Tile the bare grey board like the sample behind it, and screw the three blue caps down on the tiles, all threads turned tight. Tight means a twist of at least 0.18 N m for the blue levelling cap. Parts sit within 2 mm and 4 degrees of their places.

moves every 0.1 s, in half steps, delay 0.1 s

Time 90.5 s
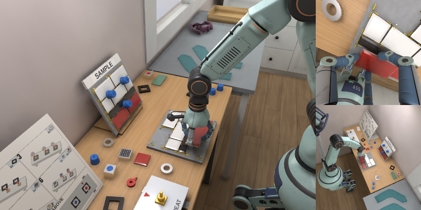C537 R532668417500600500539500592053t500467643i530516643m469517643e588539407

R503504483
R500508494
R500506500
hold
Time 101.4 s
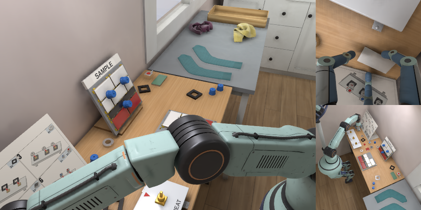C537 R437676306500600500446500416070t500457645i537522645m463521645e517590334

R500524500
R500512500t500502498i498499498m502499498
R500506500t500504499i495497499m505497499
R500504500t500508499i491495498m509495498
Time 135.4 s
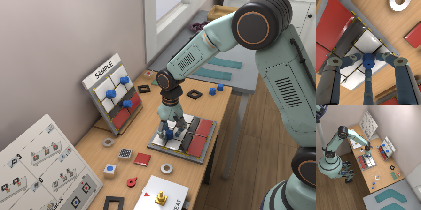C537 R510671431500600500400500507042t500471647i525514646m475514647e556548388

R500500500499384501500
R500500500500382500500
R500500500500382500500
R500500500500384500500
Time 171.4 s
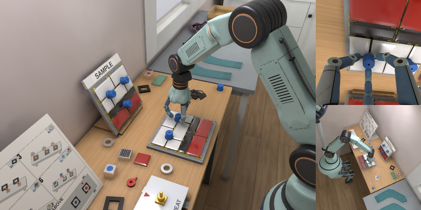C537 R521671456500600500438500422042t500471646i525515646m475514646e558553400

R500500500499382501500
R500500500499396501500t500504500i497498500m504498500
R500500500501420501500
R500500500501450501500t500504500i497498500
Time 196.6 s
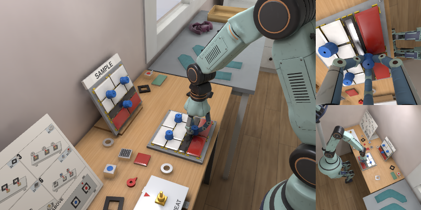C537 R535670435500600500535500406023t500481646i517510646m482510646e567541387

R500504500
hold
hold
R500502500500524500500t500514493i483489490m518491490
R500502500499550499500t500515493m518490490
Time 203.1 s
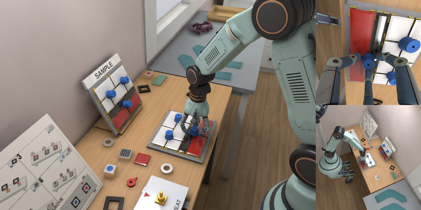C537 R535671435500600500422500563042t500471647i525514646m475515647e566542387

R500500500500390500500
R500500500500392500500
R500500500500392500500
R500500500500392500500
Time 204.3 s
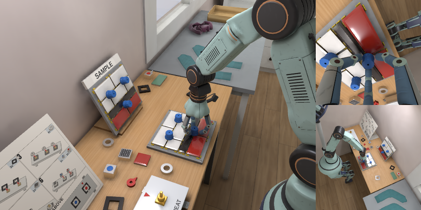C537 R535671435500600500514500401036t500475647i523513647m478513647e566542387

R500500500500488500500t500506500i495497500m505497500
Rt500506500i495498500m505497500
R500500500500504500500t500500499i495497499m501499499
R500500500500526500500t500505497i494497497m506496497
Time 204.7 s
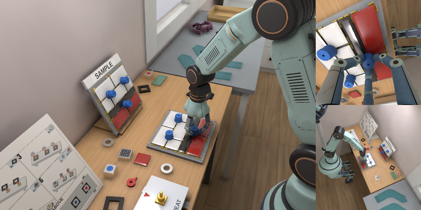C537 R535671435500600500528500404026t500480648i519511647m482511647e566542387

R500500500500552500500t500512494i487492493m514492492
R500500500500580500500t500518492i481489489m520487488
R500500500500604500500t500518492i480489489m520486488
R500500500500614500500
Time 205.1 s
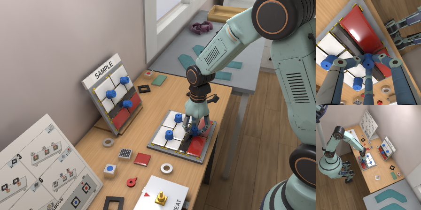C537 R535671435500600500491500400023t500481647i518509646m484511646e566542387

R500500500499616499500
R500500500499616499500
R500500500499618499500
R501500499500616500500
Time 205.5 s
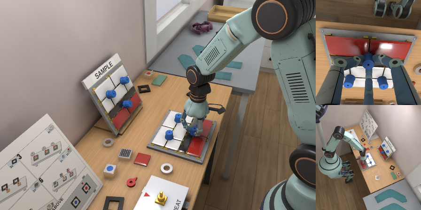C537 R535671435500600500418500442023t500481646i517510646m484511646e566542387

R501500499501616499500
R500500500499616499500m518485488
R500500500499616499500
R500500500500616500500
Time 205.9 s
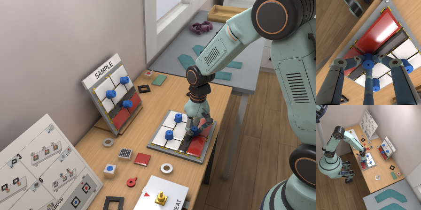C537 R535671435500600500404500526023t500481646i517510646m484511646e566542387

R500500500500616500500
R500500500500616500500
R500500500500616500500
R500500500500616500500
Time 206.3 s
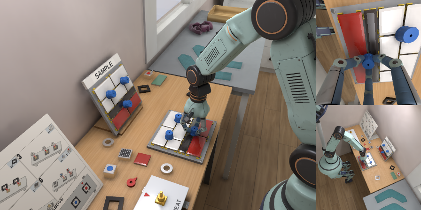C537 R535671435500600500459500591023t500481647i517510646m484511646e566542388

R500500500499618499500i481489489m518484488
R500500500499616499500
R500500500501618499500
R500500500501616499500
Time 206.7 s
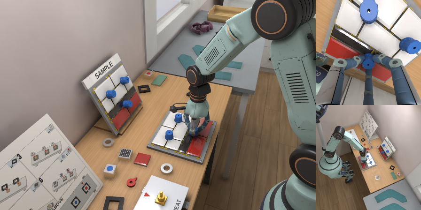C537 R535671435500600500543500590023t500481647i517510646m484510646e566542388

R500500500500618500500
R500500500500618500500
R500500500500616500500
R500500500500618500500
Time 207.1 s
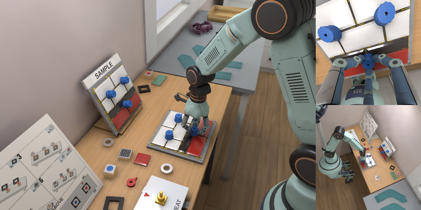C537 R535671435500600500597500524023t500481647i517510646m484510646e566542388

R500500500499614499500
R500500500500592497500
R500500500501566499500m517483488
R500498500500534500500
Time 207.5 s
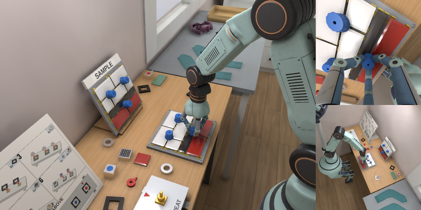C537 R535672435500600500584500446023t500481647i517510646m484510646e566542388

R500498500500512500500
R500500500500502500500
hold
hold
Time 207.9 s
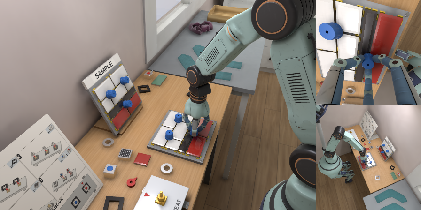C537 R535672435500600500575500434023t500481647i516510646m483509646e566542388

Rt500513494i486491492m514488492
Rt500505498i495497498m505496498
Rt500499500i501501500m499500500
Rt500497500i503502500m497501500
Rt500495500i504502500m496502500
Rt500491500i508504500m492504500
Rt500493500i506503500m494504500
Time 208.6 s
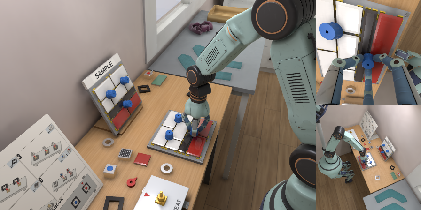C537 R535671435500600500575500434029t500477647i519512646m481511647e566542388

hold
Rt500499500m499501500
hold
R500500500500496500500
R500500500500476500500
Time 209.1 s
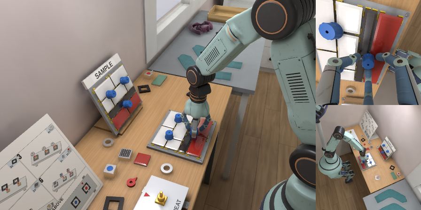C537 R535671435500600500575500434043t500470647i525515646m475515647e566542388

R500500500500450500500
R500500500500420500500
R500500500500396500500
R500500500500386500500
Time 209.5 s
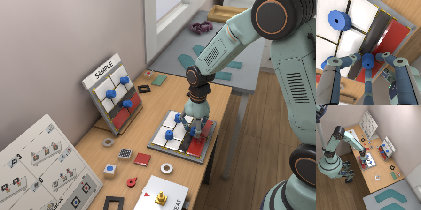C537 R535671435500600500594500465043t500470647i525515646m475515647e566542388

R500500500499384501500
R500500500499382501500
R500500500500384503500
R500500500501386501500
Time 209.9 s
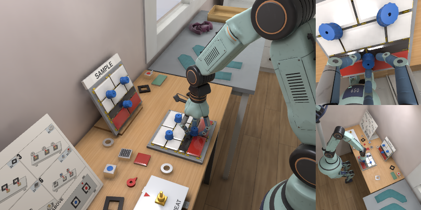C537 R535671435500600500587500550043t500470647i525515646m475515647e566542388

R500500500500384500500
R500500500500382500500
R500500500500384500500
R500500500500384500500
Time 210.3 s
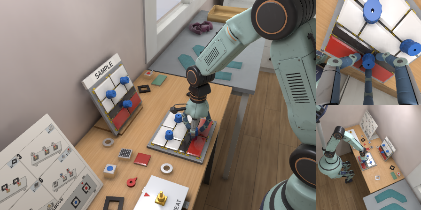C537 R535671435500600500518500598043t500470647i525515646m475515647e566542388

R500500500499384501500
R500500500499384501500
R500500500500384500500
R500500500500384500500
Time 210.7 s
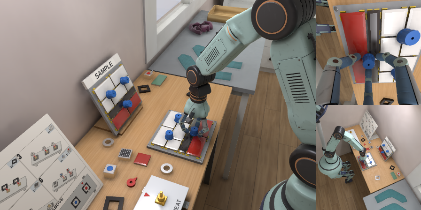C537 R535671435500600500436500576043t500470647i525515646m475515647e566542388

R500500500500384500500
R500500500500384500500
R500500500499384501500
R500500500499384501500
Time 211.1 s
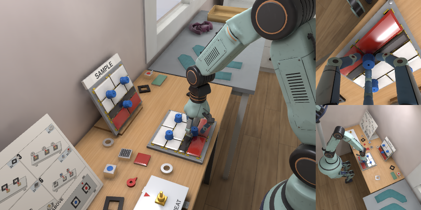C537 R535671435500600500400500499043t500470647i525515646m475515647e566542388

R500500500501384501500
R500500500501384501500
R500500500500384500500
R500500500500384500500
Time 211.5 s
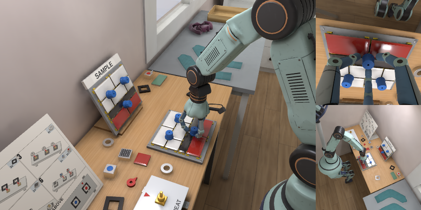C537 R535671435500600500437500422043t500470647i525515646m475515647e566542387

R500500500500388500500t500506500i496498500m505497500
R500498500500408500500
R500498500499434501500t500506500i496498500m505497500
R500500500499464501500t500506500i496498500m505497500
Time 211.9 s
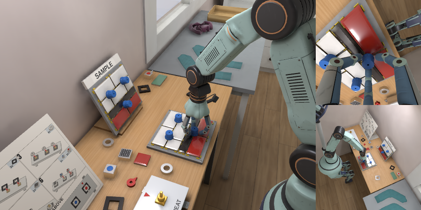C537 R535671435500600500512500401036t500475647i523513646m478513647e566542388

Rt500506500i496497500m505497500
Rt500506499i496497500m505497499
R500500500500504500500t500500499i496497500m501499499
R500500500500524500500t500503499i499500500m502499499
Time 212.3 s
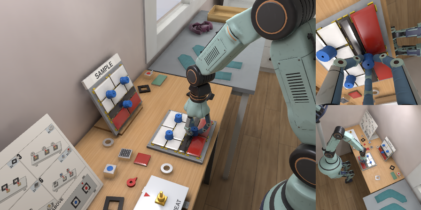C537 R535671435500600499527500404026t500479648i519511647m482511647e566542388

R501502499501550499500t500509496i492496496m510494495
R500502500501582499500t500515494i485492492m517490492
R499500499500604500500i485493492
R500500500500612500500t500514494i485493492m516488491
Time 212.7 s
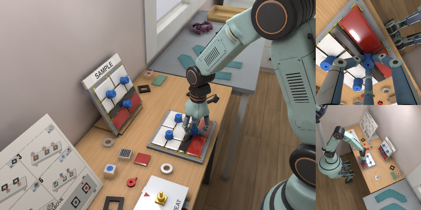C537 R535671435500600500490500400024t500481647i518509646m484511647e566542388

R500500500500616500500t500515493i482492491m517487490
R500500500499618499500t500517492i480491489m519485488
R500500500499618499500
R500500500500616500500i480491489
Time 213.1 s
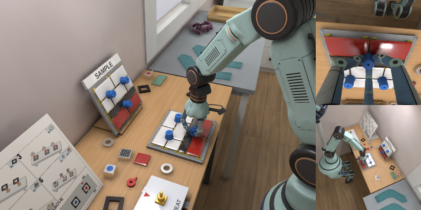C537 R535672435500600500418500443023t500481647i518509646m484511647e566542388

R500500500501616499500
R500500500499616499500
R500500500499618499500
R500500500500618500500
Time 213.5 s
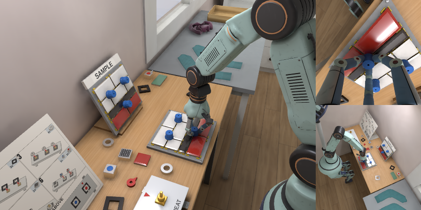C537 R535672435500600500404500526023t500481647i517509646m484511647e566542388

R500500500500618500500i479491489m519484488
R500500500500618500500
R500500500499614499500
R500500500499614499500
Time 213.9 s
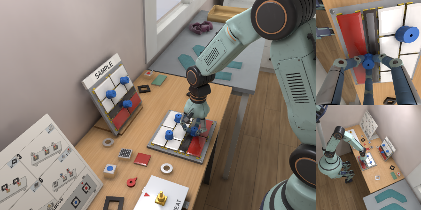C537 R535672435500600500460500592023t500481647i517510646m484511647e566542388

R503500500500618500500
R501500499501618499500
R501500499500616500500
R501500499500616500500
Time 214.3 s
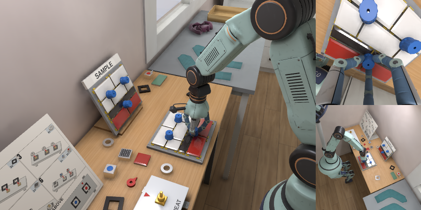C537 R534672435500600500544500590023t500481647i517510646m484511647e566542388

R501500499500616500500i479491489m518483488
R501500499499616499500
R501500499499618499500
R501500499500618500500
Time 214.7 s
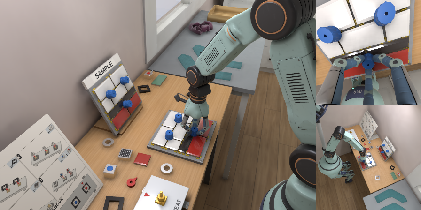C537 R535672435500600500597500523023t500481647i517510646m484510647e566542388

R501500499501614499500
R500500497500592497500
R500500497500566500500
R500500497500536500500
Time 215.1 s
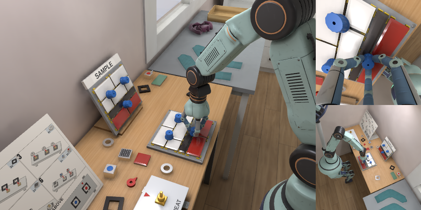C537 R535672435500600500584500446023t500481647i517510646m483510647e566542388

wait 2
Rt500513494i485494492m515488491
Rt500504499i495498498m505496498
Rt500499500i501500500m499500500
Rt500497500i503502500m497501500
R500500500t500495500i504503500m496502500
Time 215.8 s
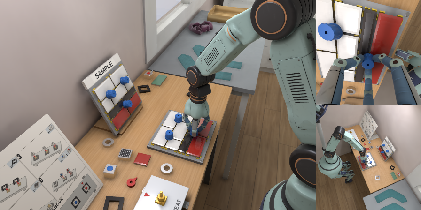C537 R535672435500600500574500433025t500480647i518510646m483510647e566542388

R500500500t500491499i508505500m492505500
Ri506504500m494504500
Rt500496499i504502500
Ri501500500
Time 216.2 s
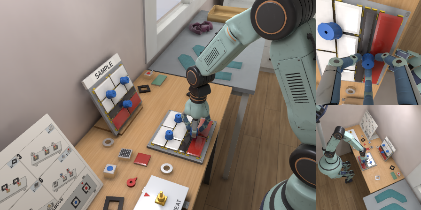C537 R535672435500600500575500433041t500471647i524514646m476514647e566542388

Rt500501500
R500500500500496500500
R500500500500476500500
R500500500500452500500
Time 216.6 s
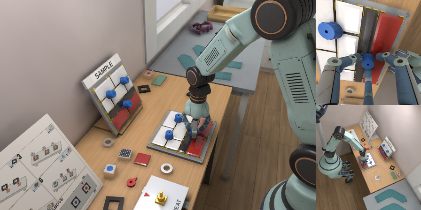C537 R535672435500600500577500436043t500471646i525514646m475515647e566542388

R500500500499422501500
R500500500499396501500
R500500500501386501500
R500500500501386501500
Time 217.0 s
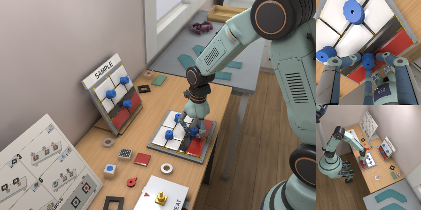C537 R535672435500600500600500495042t500471646i525514646m475515647e566542388

R500500500500384500500
R500500500500384500500
R500500500499386501500
R500500500499386501500
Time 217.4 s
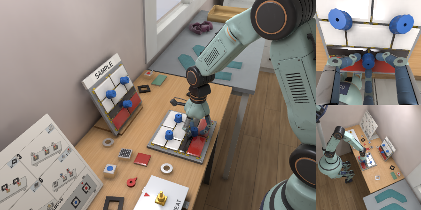C537 R535672435500600500569500573042t500471646i525514646m475515647e566542388

R500500500500384500500
R500500500500386500500
R500500500499384501500
R500500500499384501500
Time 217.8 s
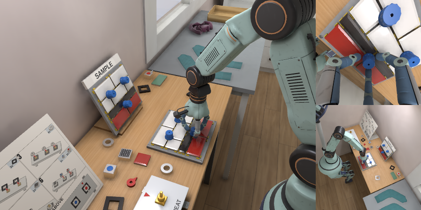C537 R535672435500600500488500599042t500471646i525514646m475515647e566542388

R500500500501386501500
R500500500501386501500
R500500500500386500500
R500500500500386500500
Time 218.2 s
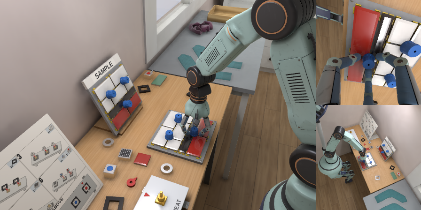C537 R535672435500600500416500555042t500471646i525514646m475515647e566542388

R500500500500384500500
R500500500500388500500t500504500i496498500m505497499
R500500500500410500500
R500500500500436500500t500504500i496498500m505497500
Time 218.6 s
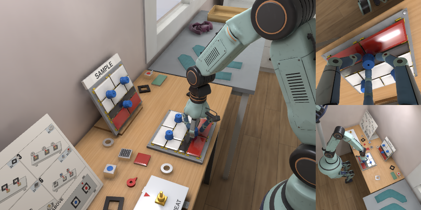C537 R535672435500600500403500475039t500473646i524513646m477514647e566542388

R500500500500464500500t500504500i496498500m504498500
Rt500504500i496498500m504498500
Rt500504500i496498500m504497500
R500500500500504500500t500504500i496498500m499500500
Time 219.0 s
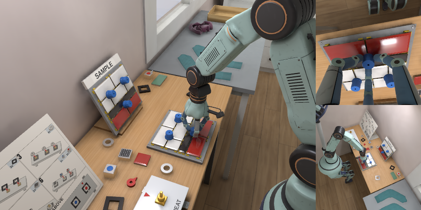C537 R535672435500600500411500454029t500478646i519511646m481511647e566542388

R500500500500522500500t500504500i496498500m499500500
R500500500500546500500t500501500i499500500m503498499
R500500500500574500500t500506497i492496496m510494496
R500500500500594500500t500509496i488494494m514492494
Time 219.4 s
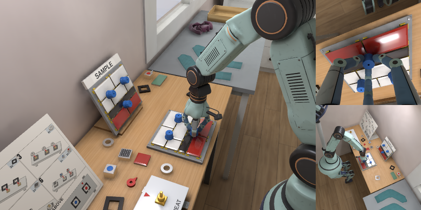C537 R535672435500600500403500477026t500479647i518510647m481511647e566542388

R500500500500602500500t500511495i486493493m514492493
R500500500500604500500t500512495i485492492m515491493
R500500500499606499500t500513494i482491490m516490491
R500500500499606499500t500514493i480490489m518489490
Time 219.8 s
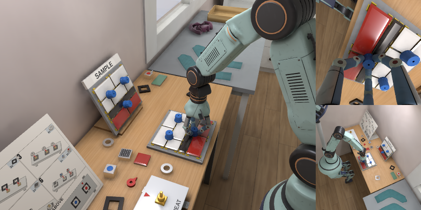C537 R535672435500600500414500551023t500481646i518509646m483510646e566542388

R500500500500606500500t500515492i480490488m519489489
R500500500500606500500
R500500500500608500500
R500500500501602499500
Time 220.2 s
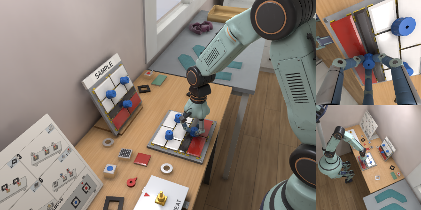C537 R535672435500600500477500597023t500481646i518508646m484510646e566542388

R500498500500588500500t500513494i480494490m514488491
R500498500500572500500t500514493i477497489m514483490
R501498501500566500500i476500490m512480490
R501498501500568500500i475501490m511479490
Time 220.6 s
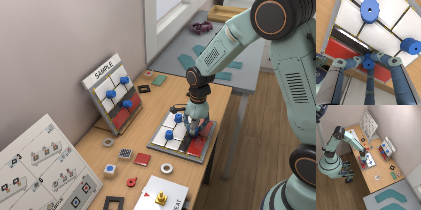C537 R535672435500600500539500592022t500482645i519503645m487514646e566542388

R501498501500566500500i475501490
R503498500500564500500i475502489m511479489
R503498500500564500500t501514493i475504489m511478489
R503498500499558499500t501514493i474506489m510476489
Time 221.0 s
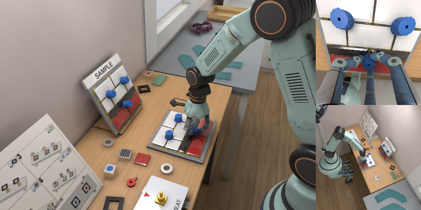C537 R534672435500600500577500563022t500481645i519501645m488515645e566542388

R503498500499534499500t501514493i473508489m508474489
R503498500500514500500
Rt501514494m508472489
Rt501514494
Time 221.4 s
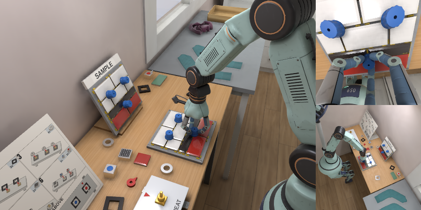C537 R534672435500600500589500546023t500481645i519501645m489516645e566542388

Rt501511495i479504492m509480491
Rt500504498i494500498m503494498
Rt500499500i501501500m499500500
Rt500497500i503503500m497501500
Rt500495500i503504500m494502500
Rt500492500i507508501m489502501
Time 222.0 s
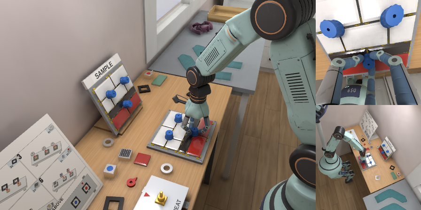C537 R535672435500600500589500545028t500478646i523500645m487517645e566542388

Rt500492500i507510501m489499501
Rt500496500i502511501m492497501
Rt500503501i493506501m501493501
Rt500504501i494503501m502495501
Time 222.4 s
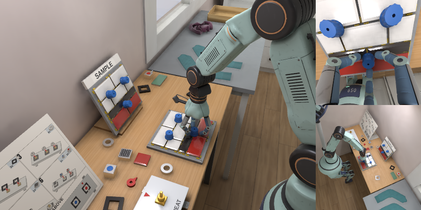C537 R535672435500600500589500545042t500471646i527512646m477516646e566542388

Rt500504500m503496500
Rt500505500i495498500m505497500
Rt500505500i495497500m505497500
Rt500505500i495497500m505497500
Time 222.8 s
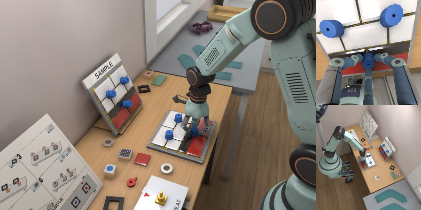C537 R535672435500600500589500545031t500477647i521512647m481511647e566542388

Ri495497500m505497500
Rt500503499i496497498m505497498
Rt500510496i488493494m512493493
Rt500516493i481489489m519489488
Rt500517492i480488488m521488487
Rm520489488
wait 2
R500498500500502500500
R500500500500516500500
